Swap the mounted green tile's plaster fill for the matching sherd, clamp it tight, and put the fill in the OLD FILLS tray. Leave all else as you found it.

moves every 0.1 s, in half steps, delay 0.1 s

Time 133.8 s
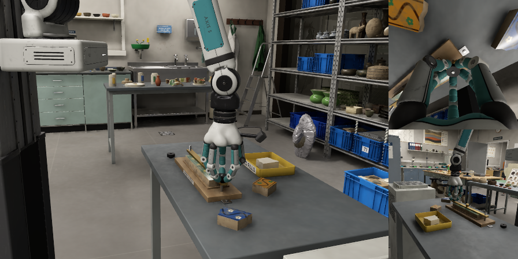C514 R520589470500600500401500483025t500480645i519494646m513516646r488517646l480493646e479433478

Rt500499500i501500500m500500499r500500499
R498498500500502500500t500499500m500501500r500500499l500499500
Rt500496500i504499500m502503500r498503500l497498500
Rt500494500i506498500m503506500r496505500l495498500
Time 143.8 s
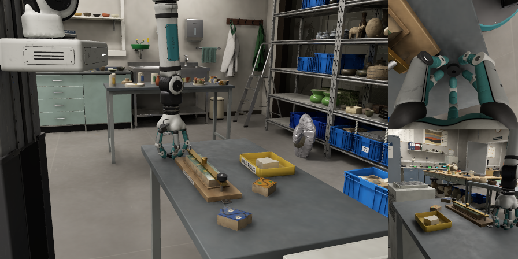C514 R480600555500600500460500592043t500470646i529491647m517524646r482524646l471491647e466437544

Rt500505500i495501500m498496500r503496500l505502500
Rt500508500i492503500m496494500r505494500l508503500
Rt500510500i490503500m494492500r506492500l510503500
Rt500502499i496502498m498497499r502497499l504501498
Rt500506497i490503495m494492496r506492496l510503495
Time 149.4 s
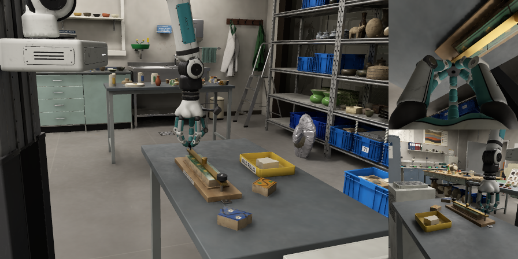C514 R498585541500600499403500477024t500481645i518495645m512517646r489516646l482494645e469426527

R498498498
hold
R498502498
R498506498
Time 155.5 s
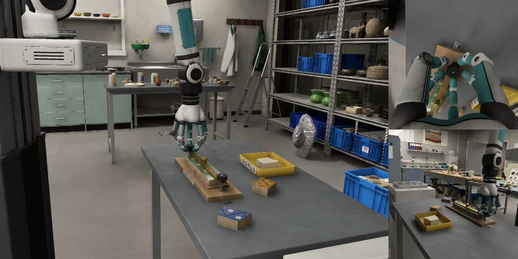C514 R498589541500600500600500492040t500472647i526491647m516522646r484523647l473491647e471429528

R498498498500396500500
R500498498500394502500
R500498498500394502500
R498498498500396500500
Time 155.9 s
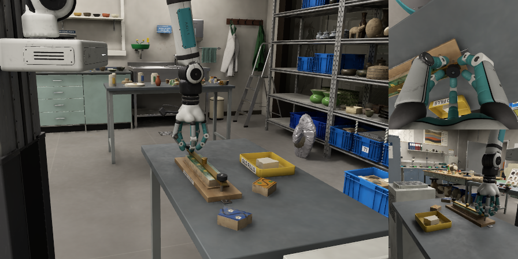C514 R498589541500600500582500557040t500472647i526491647m516522646r484523647l473491647e471429528

R497498496500396500500
R498498498500394500500
R498498498502394500500
R498498498502394500500
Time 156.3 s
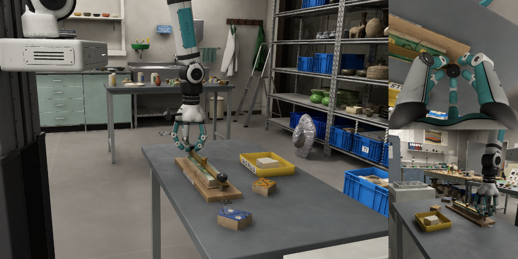C514 R498589541499600500507500600040t500472647i526491647m516522646r484523647l473491647e471429527

R500498498500396500500
R500498498500396500500
R498498498500394500500
R498498498500394498500
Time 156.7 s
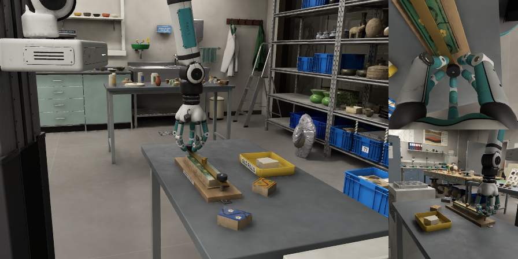C514 R498589541499600500434500575040t500472647i526491647m516522646r484523647l473491647e471429528

R498498498500396500500
R498498498500396500500t500504500i497501500m498498500r502497500l503501500
R498498498502394500500t500506500i495501500m496495500r503496500l505502500
R498498498500414500500m498496500
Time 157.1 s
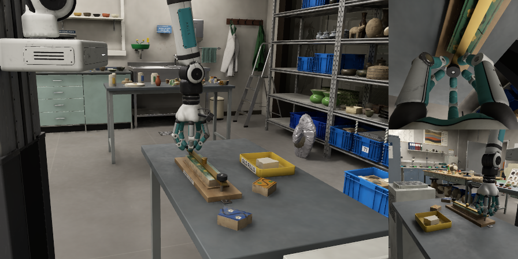C514 R498589541500600499401500516039t500473647i526492647m516522646r484522647l474492647e471429528

R499498496500456500500t500506500i495502500m498496500r503496500l505502500
Rt500505500i495502500m497496500r503496500l505501500
R498498498i495502500r503496500l505501500
Rt500503498i496501498m498497498r502496498l505501497
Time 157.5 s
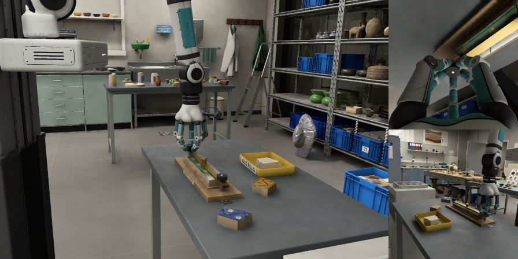C514 R498589541500600499403500476027t500479647i521493647m513517647r487518647l479493647e471429528

R498498498500520500500t500507495i491503494m495493495r505492494l510503494
R498498498500562500500t500508495i489503493m494492494r506491493l511503493
R498498498500594500500t500509495i489504493m493492494r506491494l512503493
R498496498500604500500i488504493m493492494r506491494l512503493
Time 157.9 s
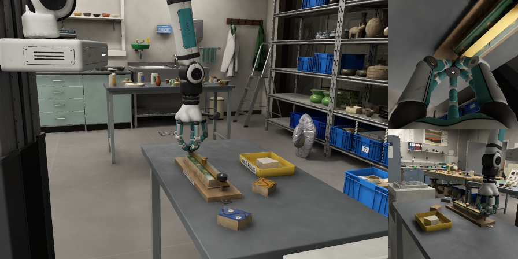C514 R498589541499600499400499497024t500480646i519493646m512515646r489516646l480494646e471429528

R498496498500606500500t500511494i486505492m491490493r507489493l515503492
R498496498500606498500t500512494i484505491m490489492r509487492l517504491
R498496498500604498500
R498496498500604500500
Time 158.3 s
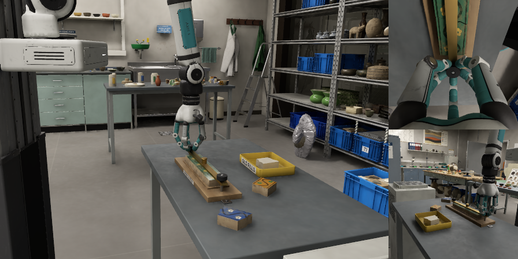C514 R498589541500600500428500569023t500481646i519494646m512515645r489516645l480494646e471429528

R498496498500606500500
R498496498500606500500
R498496498502606500500
R498496498502606500500
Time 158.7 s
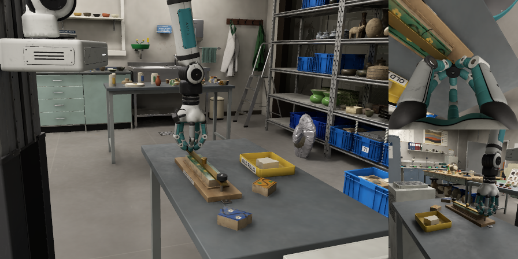C514 R498589541500600500508500600023t500481646i519494645m512515645r489516645l480495646e471429528

R498496498500606500500
R498496498500606500500i484504492l517502491
R498496498500604500500
R497496496500604500500
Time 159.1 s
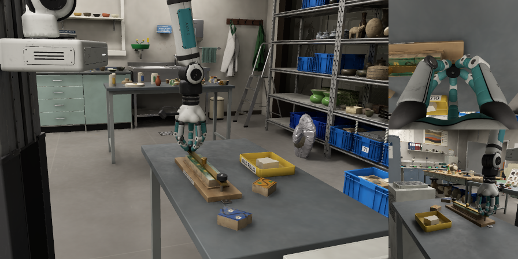C514 R498589541500600500577500564023t500481646i519494646m512515645r488516646l481494646e471429528

R498496498500606500500
R498496498502604500500
R497496496502602500500
R497496496500602500500
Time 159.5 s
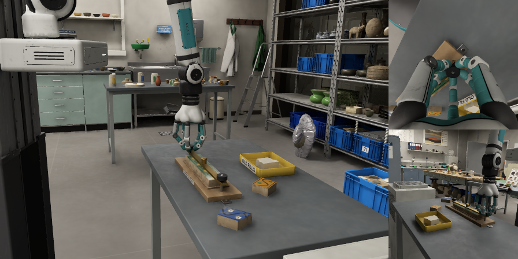C514 R498589541500600500600500501023t500481646i519494646m512515645r488516646l481494646e471429528

R498496498500600500500
R498496498500600500500
R498496498500600500500
R498496498500600500500i484503491
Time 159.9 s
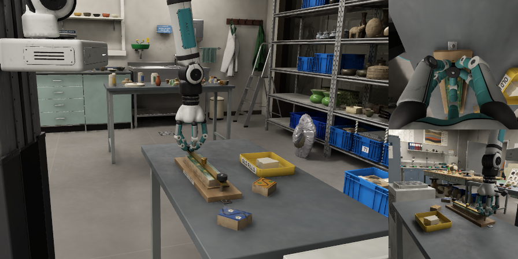C514 R498589541500600500566500425023t500481646i519494646m512515645r489516646l481494646e471429528

R498496498500602500500
R498496498500602500500
R498496498500602500500
R498496498500604500500t500511494i485503492m491491493r508489493l516502492
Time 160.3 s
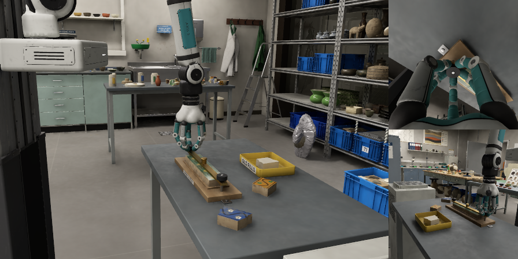C514 R498589541500600500496500400023t500481646i519494646m512515645r489516646l481494646e471429528

R498496498500604500500t500505498i493501497m496496497r504495497l507501497
R498496498500604500500t500499500i500500501m500500501r500500501l499500500
R498496498500578498500i501500500m500501500r499500500
R498498498500536498500m500501500r499500500
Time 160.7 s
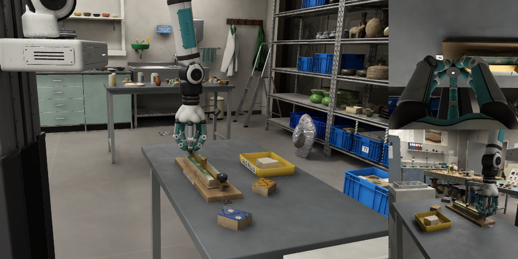C514 R498589541500600500428500430025t500479647i520493647m513516646r488517646l479494646e471429528

R498498498t500500499i501500499m500501499r499500499l500499499
Rt500498499i501500499m501502499r499502499l499499499
Rt500494500i505499500m503505500r497505500l495497500
Rt500493500m503505500r497505500l494498500
